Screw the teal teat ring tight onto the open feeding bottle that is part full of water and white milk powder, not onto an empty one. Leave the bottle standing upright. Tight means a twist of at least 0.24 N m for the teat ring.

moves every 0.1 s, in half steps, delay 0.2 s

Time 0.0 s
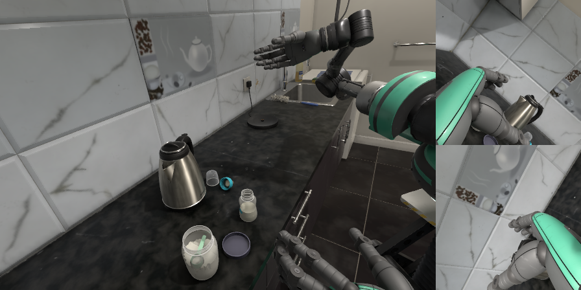C528 R533518410403503475477532592096t515488623i521606624m504606625r487607622l472604602e607559462 L532569301478505597595525520096t515512623i521394624m504394625r487393622l472396602e632623239

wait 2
Ri501500500r500489501l500498501
Ri502500500m501500500r500458494l502476507
Ri502500500m502500500r502437467l506446496
Rm502500500r503450448l507439468
Rl505462455
Rl501489465
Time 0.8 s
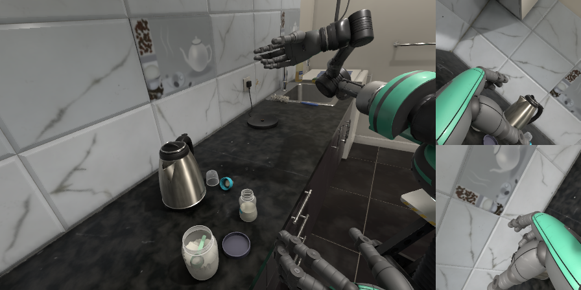C528 R533518410403503475477532592096t515488623i523605624m505606625r488562613l474576609e607559462 L532569301478505597595525520096t515512623i521394624m504394625r487393622l472396602e632623239

Rl500500486
Rr500500495l501500495
Rl501501496
Rr500501497l500501497 Li501500500r500511501l500502501
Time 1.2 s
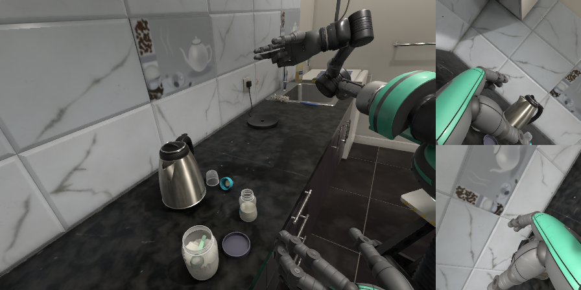C528 R533518410403503475477532592096t515488623i523606624m506606625r490540570l478538563e607559462 L532569301478505597595525520096t515512623i521394624m504394625r487393622l472396602e632623239

Li502500500m501500500r500542494l502524507
Li502500500m502500500r502563467l506554496
Lr503550448l507561468
Lr502523457l505538455
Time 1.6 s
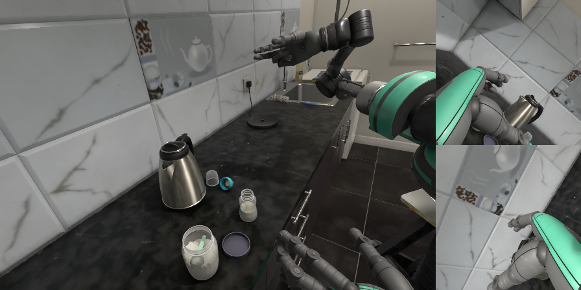C528 R533518410403503475477532592096t515488623i523606624m506606625r490540566l479539560e607559462 L532569301478505597595525520096t515512623i522395624m504394625r487410622l472403606e633623239

Ll501510466
Ll500499484
Lr500500498
Lr500499496l501500496e504490484
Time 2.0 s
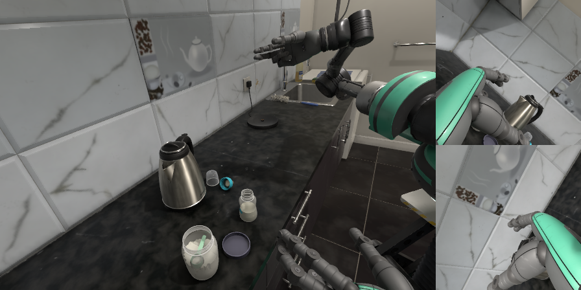C528 R533518410403503475477532592096t515488623i523606624m506606625r490540566l479539560e607559462 L532569301478505597595525520096t515512623i523394624m506394625r490461571l478461564e633623239

Lr500500498e505472462
Lr500500498e508456448
Lr500500499e507450445
Le506448447
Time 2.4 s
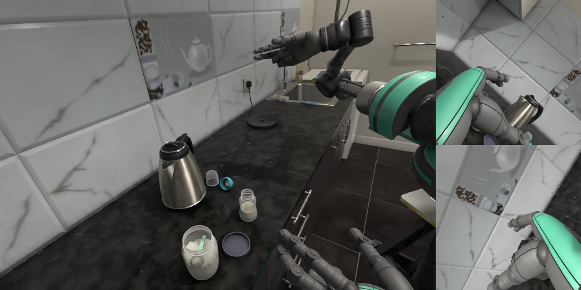C528 R533518410403503475477532592096t515488623i523606624m506606625r490540566l479539560e607559462 L532569301478505597595525520096t515512623i523394624m506394625r490460568l479461559e634617233

Le506452455
L500498500
hold
hold
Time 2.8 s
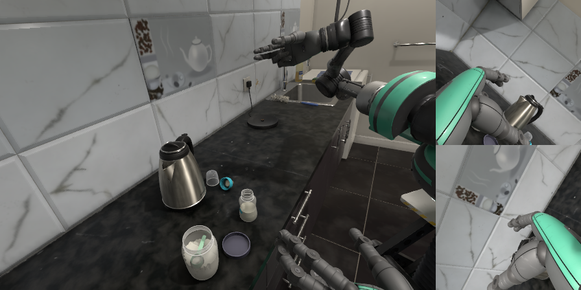C528 R533518410403503475477532592096t515488623i523606624m506606625r490540566l479539560e607559462 L532569301478505597595525520096t515512623i523394624m506394625r490460567l479461559e634610225

hold
R492504505504494495500t500505501i500491501m500494500 L496494511498500499500t500495501i500509501m500506500
R483512511509488488500t500511501i500486501m500489500 L490490526496502499500t500489501i500513501m500511500
R468534523516476478500t500511501i501486500m500488500 L480486550491504495500t500492501i501507500m500512500
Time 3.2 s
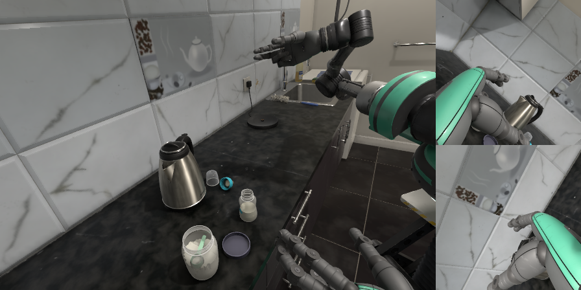C528 R532519410404504473476531592096t515489623i523603625m506605625r490540566l479539560e606560462 L532569301478506597595525520096t515511623i523397625m506395625r490460567l479461559e634608224

R457558531523466472500t500513500i501489500m500488500 L469486568486508493500t500494500i501504500m500505500
R450580537527460472500t500512500i500495500m500488500 L462490580483508489500t500498500i500501500
R451592535529458472500t500511500i500494500m500490500 L460500586479510488500t500491501i500506501m500503500r500499498
R454600532528460476500t500506500i500495500m500495500 L460508586477510487500t500497500i500501500m500502500r500499499
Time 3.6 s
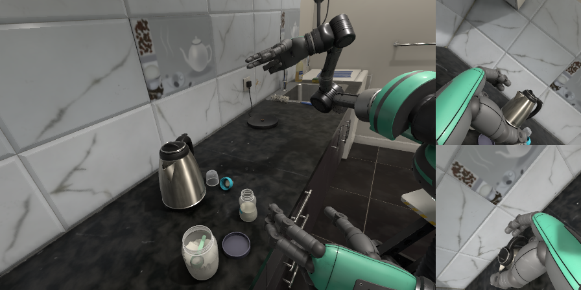C528 R525531415415526455460524589068t515505624i524587625m506589625r490540566l479539560e601580458 L526567314483515597597522513081t515501624i524406625m506405625r490460567l479461559e618609229

R458602527526464482500t500503500i500498500 L464516583477510487500t500493500i500503500m500503500
R461606524526468486500t500512499i499494500m500494499r500500498l500500498 L464526581479510488500t500502500i500498500m501500500
R462608522526472488500t500502500i500498500m500498500r500500499l501500500 L465534579479510488500i500499500
R465610519522476491500t500498500i500501500l500500501 L468544576479510488500t500503500
